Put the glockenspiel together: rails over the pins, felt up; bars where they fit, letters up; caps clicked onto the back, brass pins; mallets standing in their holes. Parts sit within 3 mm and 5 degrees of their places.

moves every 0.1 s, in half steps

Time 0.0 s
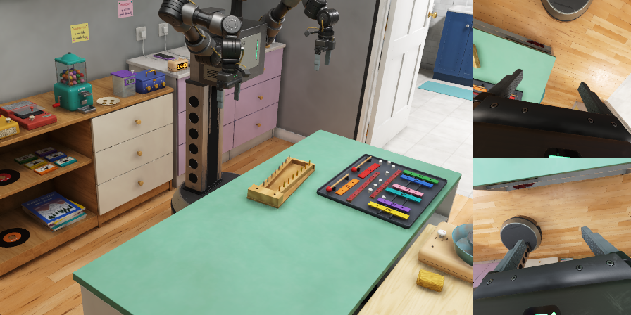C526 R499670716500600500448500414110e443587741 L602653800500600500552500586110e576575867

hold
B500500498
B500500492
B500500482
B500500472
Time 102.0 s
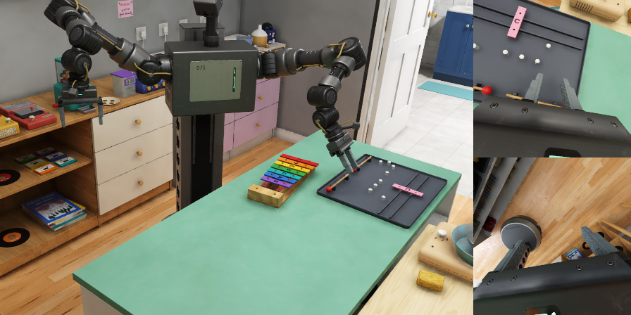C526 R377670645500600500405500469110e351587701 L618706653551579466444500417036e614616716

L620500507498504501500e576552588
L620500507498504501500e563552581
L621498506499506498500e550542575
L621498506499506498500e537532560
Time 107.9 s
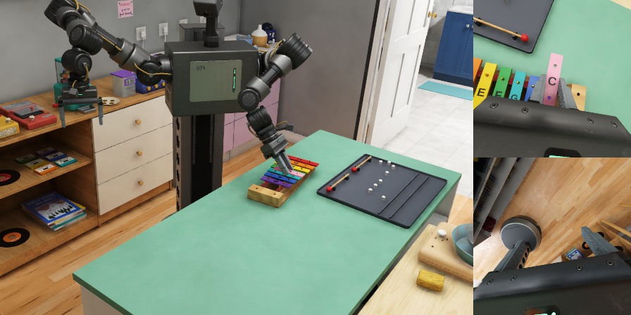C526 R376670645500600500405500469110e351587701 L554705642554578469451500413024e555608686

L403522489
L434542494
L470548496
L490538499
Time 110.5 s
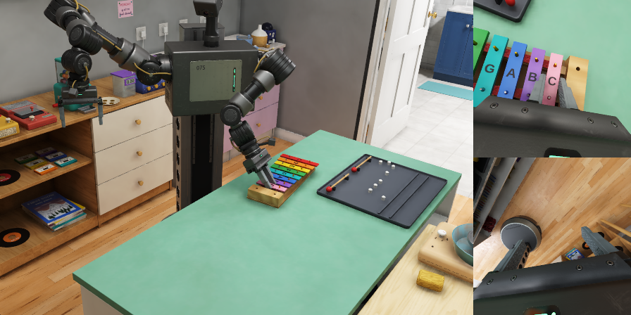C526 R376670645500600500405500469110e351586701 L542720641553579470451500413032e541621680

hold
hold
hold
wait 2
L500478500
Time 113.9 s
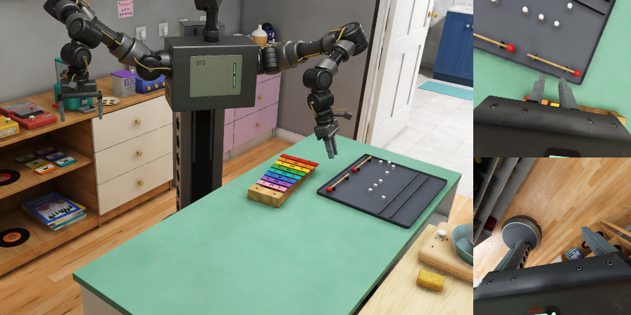C526 R377664645500600500405500469110e351581701 L599701670531594483451500413027e612602719

R500458500e500460500 Le503486485
R500456500e500456500 Le503486485
R500456500e500456500 Le503486485
R500454500e500454500 Le503486485
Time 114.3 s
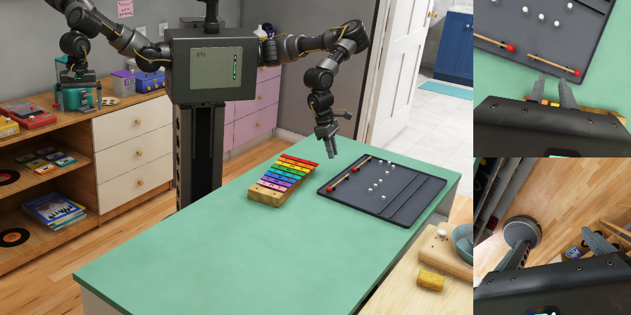C526 R377656645500600500405500469110e351573701 L599701670531594483451500413027e612599716

R500452500e500454500 Le503486485
R500454500e500454500 Le501486486
R500456500e500456500 Le501486486
R500460500e499458498 Le499486487
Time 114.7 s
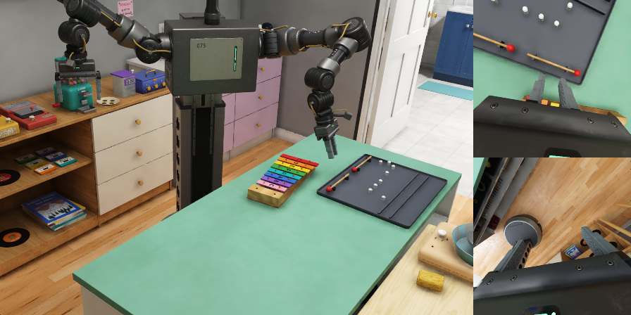C526 R377647645500600500405500469110e351564701 L599701670531594483451500413027e612597713

R500464500e499462498 Le500488488
R501470502e499468498 L500498500e499490491
R501476502e500476500 Le501492495
R500482500e500484500
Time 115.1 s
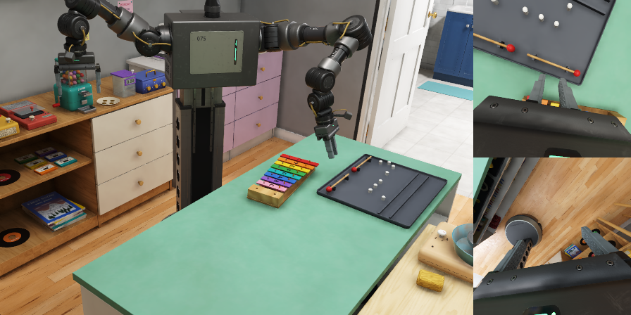C526 R377641645500600500405500469110e351558701 L599701670531594483451500413027e612595711

R500488500e500490500
hold
hold
hold
L517500509e517510518
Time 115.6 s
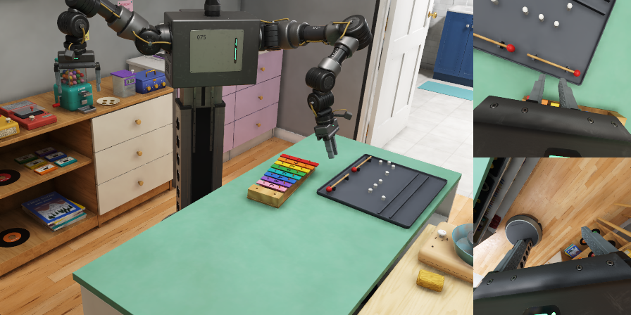C526 R377640645500600500405500469110e351557701 L599701670531593483451500413027e612594711

L533502518e539524540
L560504532501500502500e565544573
R501498502 L581506541502500503500e576554597
L598508550504500507500e574546612
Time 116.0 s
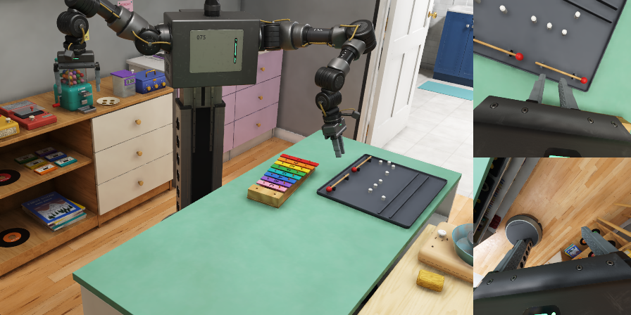C526 R376640645500600500405500469110e351557701 L609701675530594483451500413027e623601723

L601506551507500512500e562536616
L599506552508500514500e548526608
L599504552509498516500
L601506551509500516500
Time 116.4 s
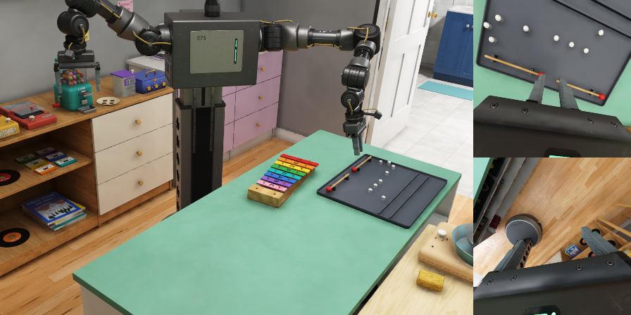C526 R376640645500600500405500469110e351557701 L629702685522597488451500413027e633607743

L602508550509500516500
L601508551509500516500
L599506552509500516500
L600506553509500516500
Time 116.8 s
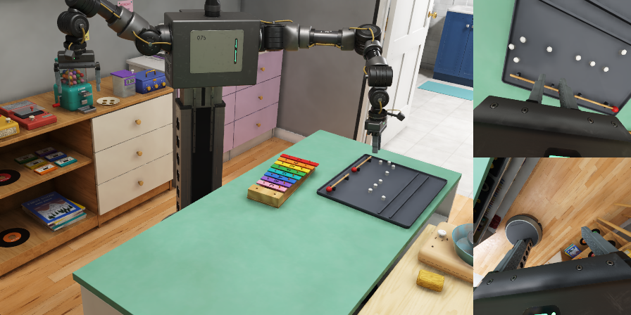C526 R377640645500600500405500469110e351557701 L648704695510599494451500413027e635609753

L599508552509500516500
L594520547508500514500
L583532540506500510500
L555550528e497540474
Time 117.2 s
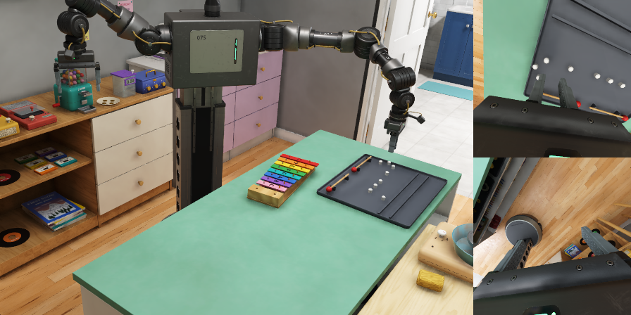C526 R376640645500600500405500469110e351557701 L666708704500600499451500413027e635613751

L529558514e498548480
L509550504
L503534501
L499516498500500500500
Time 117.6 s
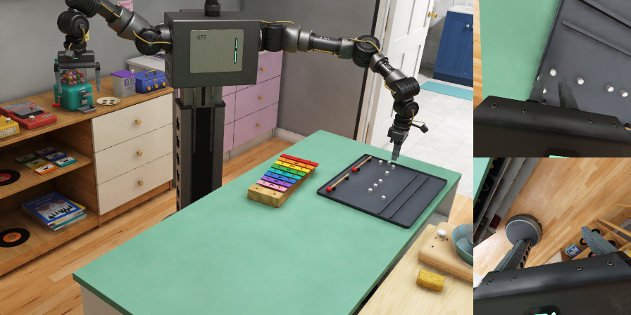C526 R377640645500600500405500469110e351557701 L670717706500600500451500413027e634620748

L499508498
hold
hold
hold
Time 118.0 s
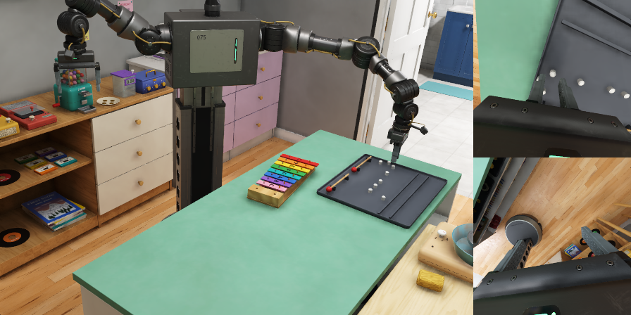C526 R377640645500600500405500469110e351557701 L670718705500600500451500413027e634621747

L500512500
L499524498
L499534498
L501536497
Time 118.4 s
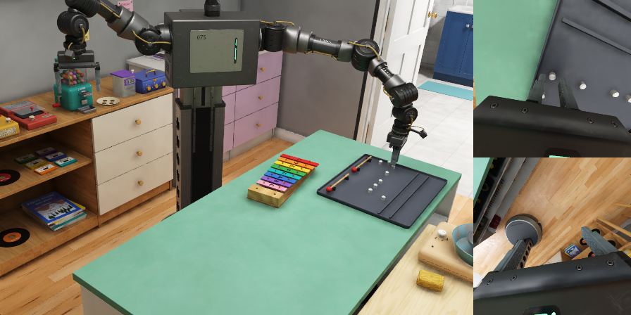C526 R376640645500600500405500469110e351557701 L670723705500600500451500413027e634623746

L500530500
L500522500
L500510500
L500506500
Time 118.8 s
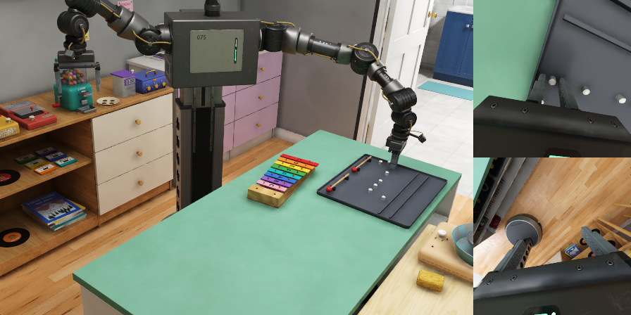C526 R377640645500600500405500469110e351557701 L670727705500600500451500413027e633626744

R500500500
hold
hold
L500500500500498500473
hold
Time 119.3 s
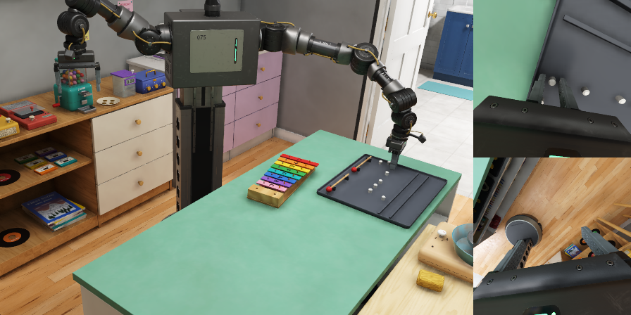C526 R377640645500600500405500469110e351557701 L670727705500600500452500412027e633626744

hold
hold
hold
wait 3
L500480500
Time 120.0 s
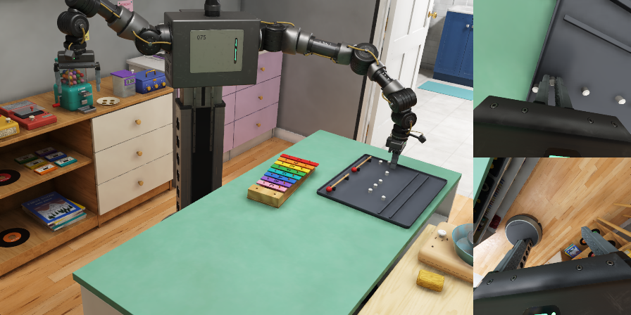C526 R377640645500600500405500469110e351557701 L670727705500600500452500412013e633626744

L500456500
L496422500
L480402498
L449408492
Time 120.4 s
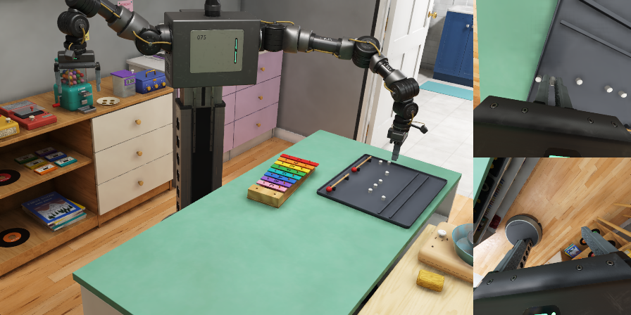C526 R377640645500600500405500469110e351557701 L669715705500600500452500412013e635619749

L414430487
L389464483
L379486482e505486520
L375500479e501494502
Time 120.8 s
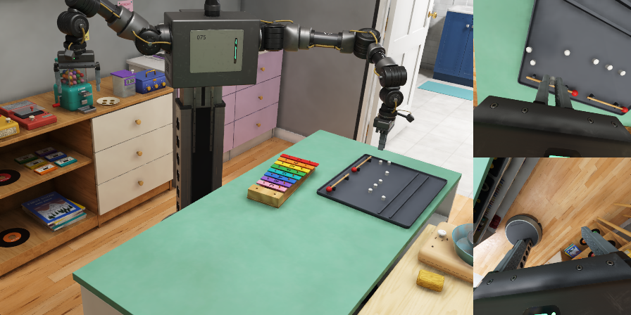C526 R376640645500600500405500469110e351557701 L650705702501600500452500412013e636613756

L372500479e498494489
L371502480
L372500481
L372502481
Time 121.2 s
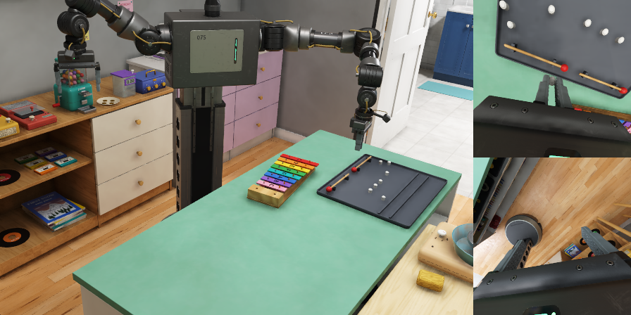C526 R376640645500600500405500469110e351557701 L626705698500600500452500412013e636613753

L372500479
L372500479e482498432
L375500479e478496425
L376500481e468500417
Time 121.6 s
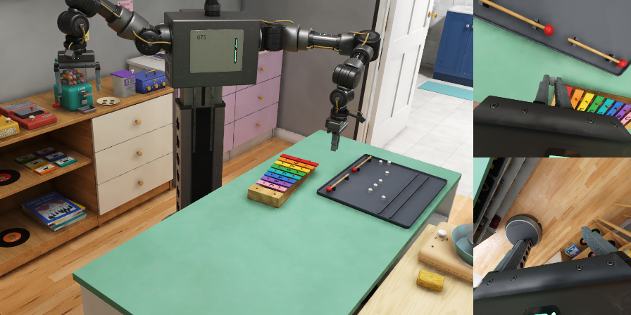C526 R377640645500600500405500469110e351557701 L602705694500600500452500412013e632613741

L382504483e464496412
L403520484e462494418
L436538488e470510439
L467544496e483522466
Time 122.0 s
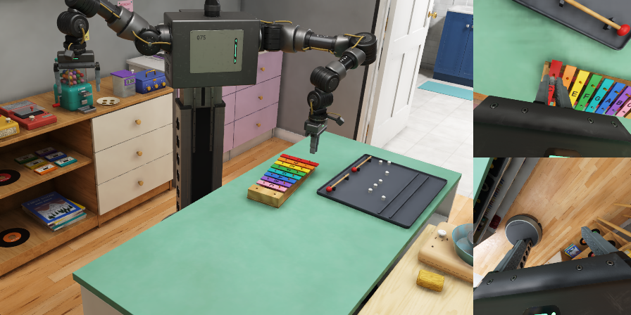C526 R376641645500600500405500469110e351557701 L583708691500600500452500412013e625613725

L488536500
L501522502
hold
L500502500
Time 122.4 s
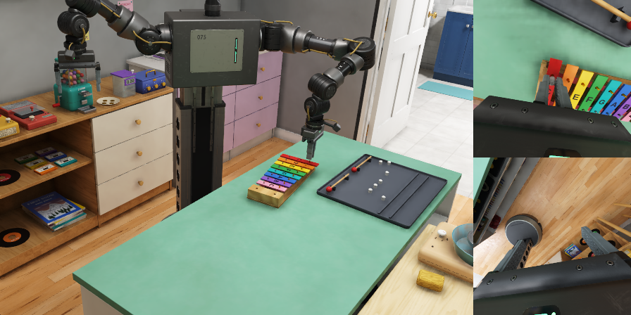C526 R377640645500600500405500469110e351557701 L582714691500600500452500412013e624616724

hold
hold
hold
hold
L502502499
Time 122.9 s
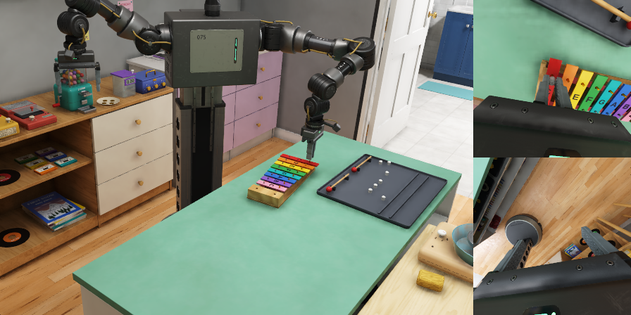C526 R377640645500600500405500469110e351557701 L582714691500600500452500412013e624616724

L502506499
L502508499
L500508500
L500510500
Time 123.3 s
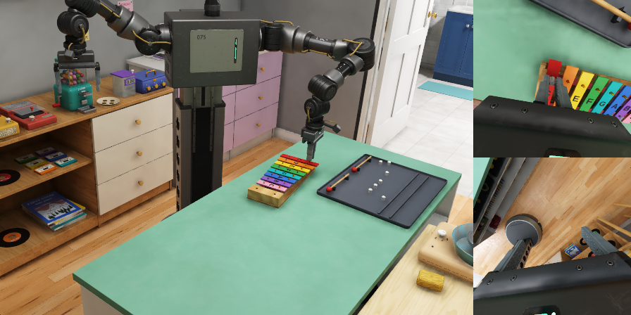C526 R376640645500600500405500469110e351557701 L582715691500600500452500412013e624617723

L500512500
L500514500
L500516500
L500516500
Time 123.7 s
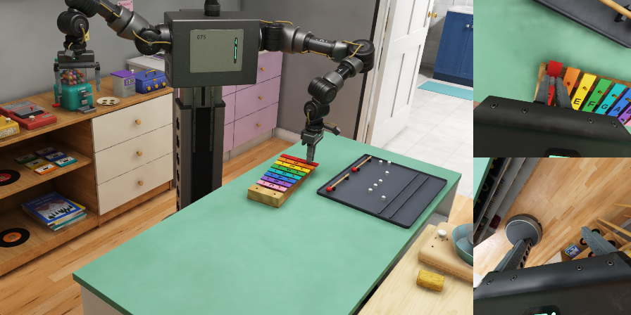C526 R376640645500600500405500469110e351557701 L582717691500600500452500412013e624619723

L500516500
hold
L500512500500502500500
L500504500
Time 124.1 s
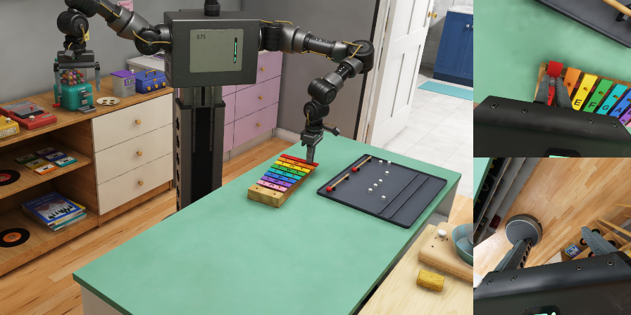C526 R376640645500600500405500469110e351557701 L582718691500600500452500413013e624619723

L500496500
L500492500
L500490500
L500490500
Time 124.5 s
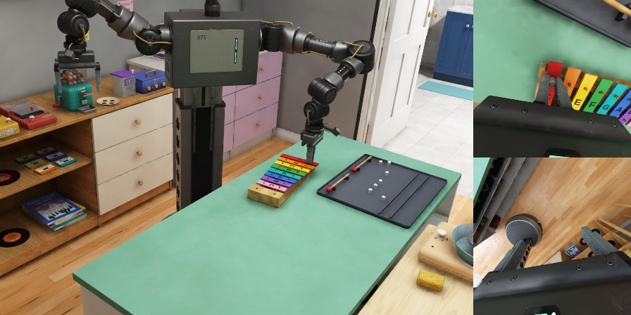C526 R377640645500600500405500469110e351557701 L582717691500600500451500413013e624619723

hold
hold
hold
L500496500500500500510
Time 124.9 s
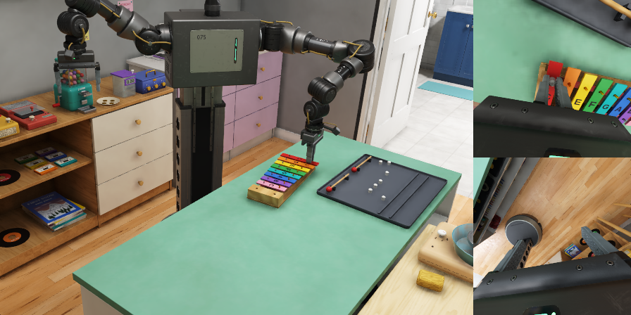C526 R377640645500600500405500469110e351557701 L582717691500600500451500413013e624619723

hold
hold
hold
hold
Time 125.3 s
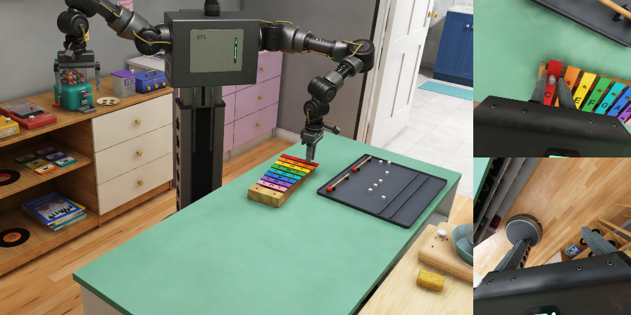C526 R376640645500600500405500469110e351557701 L582716691500600500451500413023e624618723

hold
L501482502
L506460503500498500505
L534444511500496500500
